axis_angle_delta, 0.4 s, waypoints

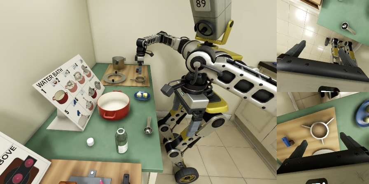R 350 -305 119, 0 0 -100, 16 99 0, 110. L 300 356 221, 0 0 -100, 0 -100 0, 110. Base. Camera 499 645 530, -12 -83 -55, -99 12 3

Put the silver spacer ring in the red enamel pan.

right position: -0.6 -1.4 -0.7; rotation: -0.88 0.41 -0.24 0.2
left position: 0.0 0.0 0.0
base: 0.0 0.0 0.0
